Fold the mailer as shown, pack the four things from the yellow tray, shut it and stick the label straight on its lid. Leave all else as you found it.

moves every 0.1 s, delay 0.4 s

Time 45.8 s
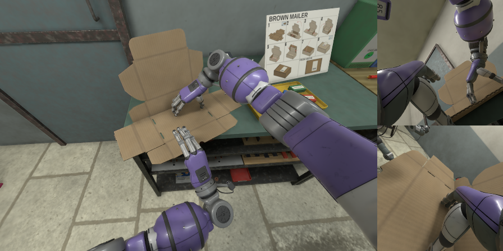C551 R499611362493599513407498464096t515487622i520606624m504607625r487607622e553558302 L495602316450518585509598484096t515513623i521398626m504394626r488393622e455604239 E495551

Rm499494502 L487478525489500493500t500490504
L484483529488500492500t500489504e499497513
L482488532487500491500t501488504e500496515
Rm500493502 L479495534487500489500t501487505e500496515
Rm501493502 L479501534488500488500t502487504
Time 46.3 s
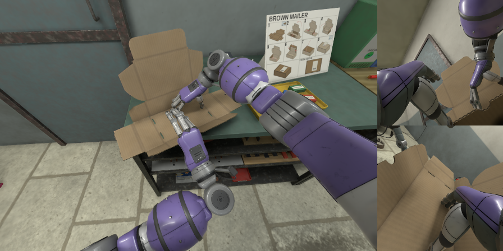C551 R499611362493599513407498464096t515487622i520606624m504607625r487607622e553558302 L492589323452536580518593469096t515518621i521398626m504394626r488393622e452604240 E495551

Rm502493502 L478507534488501487500t502488504
L480513532488501487500t502488504
Rm502492502 L484516525489501488500e496496510
Rm502492502 L487517520491501491500t503489503e491495511
Rt497505500 L491514513494500495500e488496510
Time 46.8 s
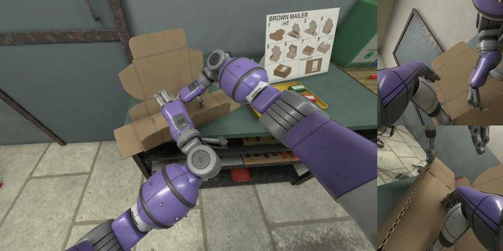C551 R498611362493599513407498464096t514487622i520606624m502607625r487607622e553558302 L482586338462561569534579449096t514514622i521398626m504394626r488393622e453602247 E495551

L495512508497500498500e491497507
Rm503492502 L496512507498500499500e494499503
Rt496506501m503491502 L496513507498500499500e496500501
Rt496507501 L496515508t503491503
Rt497507501 L496516508499499500500t503492503
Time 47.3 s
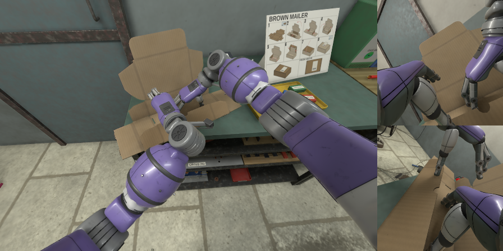C551 R498611362493599513407498465096t515487622i520606624m503607625r487607622e553558302 L477593346474577559545564437096t515512623i521398626m504394626r488393622e450600252 E495551

Rm504491502
Rt498507501 Lt504493502
Lt505495502
Rm504490502
Rt498507501 Lt505495502
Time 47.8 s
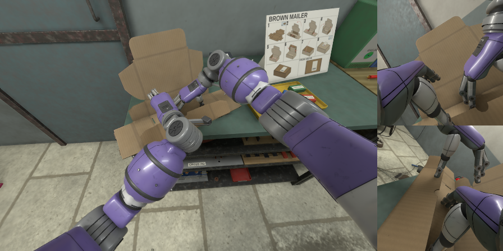C551 R498611363493599514406498465096t514487622i520606624m503607625r487607622e552558303 L476595348478580556546559434096t514510624i521398626m504394626r488393622e449600254 E495551

Lt505496502
hold
Rm504489502 Lt506497501
L497511504
hold
Lt505498501
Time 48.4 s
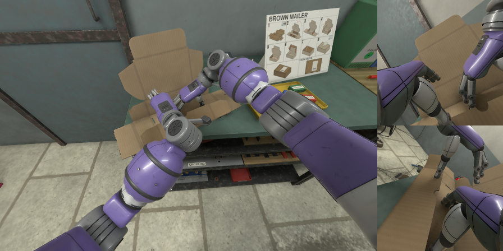C551 R498611363493599514406498465096t515487622i521606624m503607625r487607622e552558303 L476595348478580555546559434096t514510624i521398625m504394626r488393622e449600254 E495551

Rm504488502 Lt506498501
hold
hold
hold
hold
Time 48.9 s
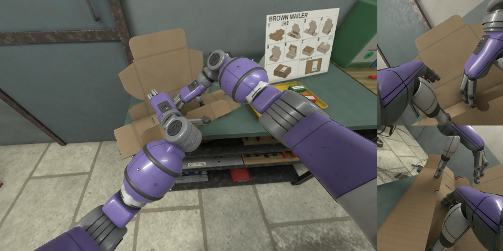C551 R498611363493599514406498465096t515487622i521606624m504607625r487607622e552558303 L476595348478580556546559434096t515511623i521398625m504394626r488393622e449600254 E495551

Rm504488502 Lt505498500
hold
Rm504487502 Lt505498500
Rt498507502
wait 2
Lt505498501
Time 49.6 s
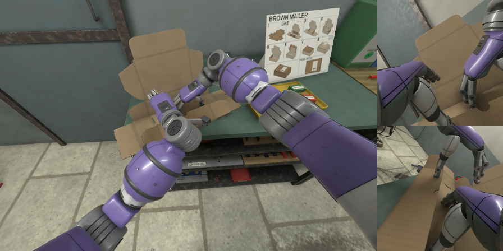C551 R498611363493599514406498465096t515487622i521606624m504607625r487607622e552558303 L476595348478580555546559434096t515512623i521398625m504394626r488393622e449600254 E495551

Lt505499501
Rt498507501 L500507502503500504500
Rm504488502 L503499498504502507500
L506492494505503508500
Rt497507501m504488502 L508489491505502507500
L509489488504501505500
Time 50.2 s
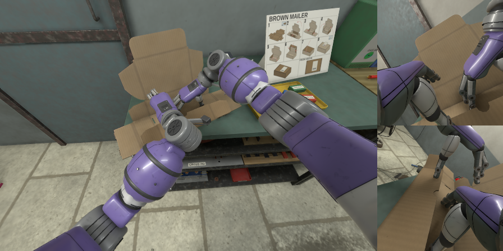C551 R498611363492599514406497465096t515486622i521606624m504606625r487607622e552558303 L476595348478580555546559434096t515512623i521398625m504394626r488393622e449600254 E495551

L510492487t501497501
L511494485
Rm502490502 L511497484t500497501
L511499484500501501500t499498500e503502494
Rm501494502 L510503485499502501500e500502494
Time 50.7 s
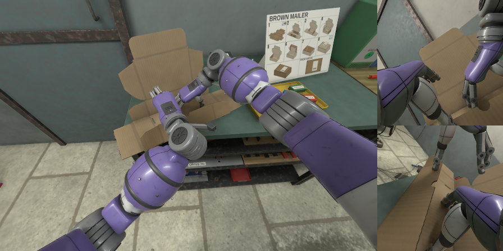C551 R498611362492599513406498465096t516487622i521606624m505605625r487607622e553558302 L479589343473575561538566435096t518513623i521398625m504394626r488393622e449600252 E495551

L509505486498505502500t498500500
Rm501497502 L510506487498508504500t498502500
Rm500498502 L504505488498513503500
Rm500499502 L496504490497517501500
Rm500500502 L489503491496520498500
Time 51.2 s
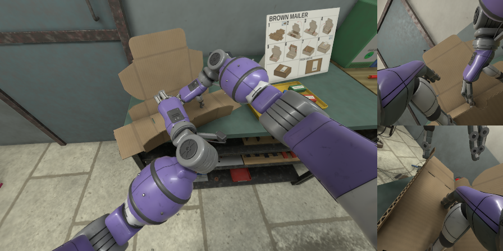C551 R498611362492599513407497465096t515487622i521606624m506601625r487607622e553558302 L485588334473574561536567435096t517510623i521398625m504394626r488393622e451601249 E495551

Rm500501502 L488502491496520497500e451493489
Rm500502502 L488502490496521497500
Rm500503502 L488502490497521498500
Rt498505501m500503501 L488502489497520498500
Rm500504501 L488502489496520497500
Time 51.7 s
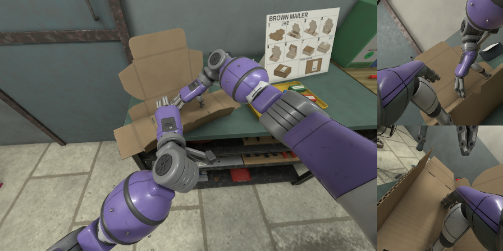C551 R499611362492599513407497464096t515488622i521606624m505602626r487607622e553558302 L485589328489577563515564425096t515512623i521398625m504394626r488393622e439602243 E495551

Rm499505501 L488502489496521497500
Rm499506500 L488502489496521497500
Rm499507500 L489502488496520497500e450458492
L489502488496520497500
Rt499504501m499508500 L488502487496521498500
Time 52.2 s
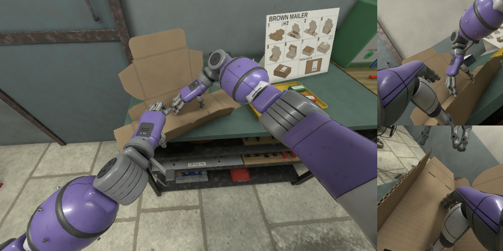C551 R499611363492599513407497464096t515488622i521606624m505602626r487607622e552558302 L480590321514580558489560420096t515512623i521398625m504394626r488393622e412594238 E495551

Rt499504501m499509500 L486501487496521499500
Rm499510499 L484502486496520502500
L480502486496519506500
Rm500507499 L478502486496517511500
Rt499505501 L475502488496514514500
